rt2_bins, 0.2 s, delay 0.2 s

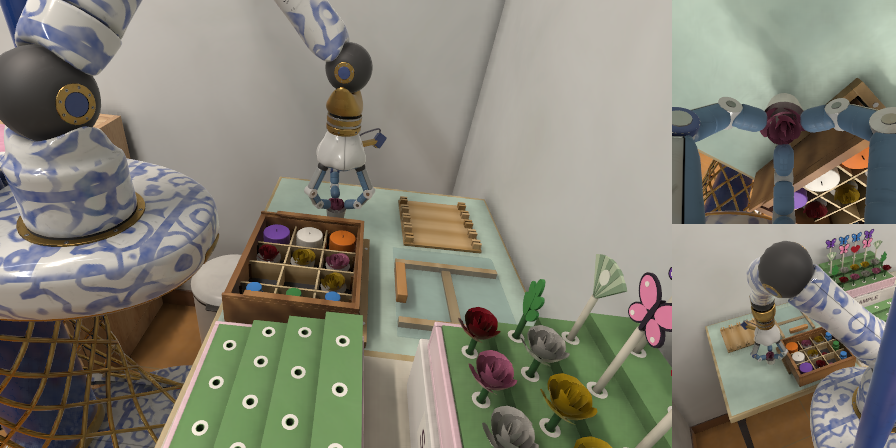R 412 206 856, 0 0 -100, 21 -98 0, 31, tips 0 -24 132, 20 12 132, -21 12 132. Base. Camera 441 -452 1247, -3 83 -55, 99 9 8

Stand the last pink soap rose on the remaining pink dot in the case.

0 119 108 142 127 131 135 225 128 129 128 127 127 128 129 127 127 128 128 128
